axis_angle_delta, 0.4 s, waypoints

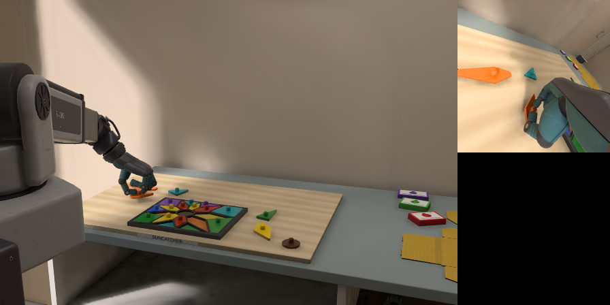R 635 220 27, 0 -1 -100, 68 -73 0, 0, tips 18 35 104, 19 58 104, 7 33 76, -8 29 69, -17 31 61. Base. Camera -396 -684 489, 83 49 -24, 51 -86 0

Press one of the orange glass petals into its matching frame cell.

position: -0.2 -0.4 1.7; rotation: -0.02 -0.01 1.00 5.1; thumb: 0.0 0.1 -0.1; index: 0.0 -0.3 -0.2; middle: 0.0 0.0 0.0; ring: 0.0 0.0 -0.1; little: 0.0 0.0 0.2
base: 0.0 -0.1 0.0
